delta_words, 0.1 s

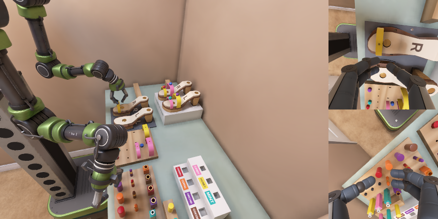R -164 590 236, 0 100 0, 32 0 95, 28, tips 0 -24 129, 12 22 130, -12 22 131. L -253 605 788, 1 100 0, 96 -1 29, 14, tips 0 15 145, 12 -15 146, -12 -15 146. Base. Camera 1539, 3 64 77, 100 -5 0

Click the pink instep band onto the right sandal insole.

R right 1 down 1 tipaway 0t500500500i500500500m500500500 L right 44 up 5 near 60 tipaway 0 open 24t500512501i500489500m500488501 B500500500
